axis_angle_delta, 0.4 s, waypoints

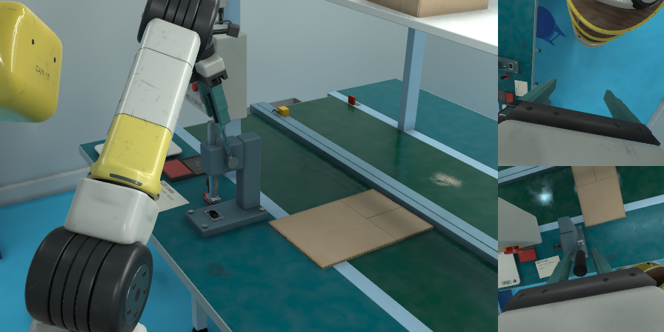R 603 -598 296, 1 -26 -97, -100 0 -1, 46. L 508 -73 517, 0 0 -100, 0 100 0, 110. Camera -578 2 827, 78 -45 -44, -50 -87 0

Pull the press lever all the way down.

right position: 0.0 0.1 0.0; rotation: 0.77 0.63 0.12 0.2; gripper: 0.0
left position: 0.0 0.0 0.0; rotation: -0.70 -0.71 -0.01 0.1
